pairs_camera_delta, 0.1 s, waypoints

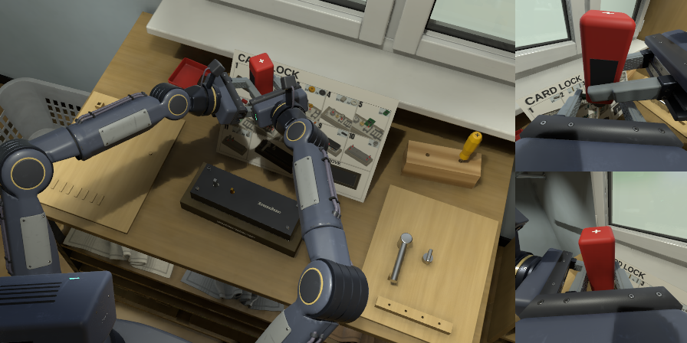R 7 -195 1310, -39 -61 69, 91 -35 20, 42. L 7 -169 1346, 83 -12 54, 40 80 -45, 68. Base. Camera 1413, 1 -49 -87

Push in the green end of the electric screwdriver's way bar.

R: position x=+0 y=-1 z=-1 rotation rx=+0.1 ry=-0.5 rz=+0.2 grip=-10 | L: position x=+3 y=+6 z=-4 rotation rx=+0.3 ry=+0.6 rz=-0.2 | base forward=+0 left=+1 turn_left=+0.0
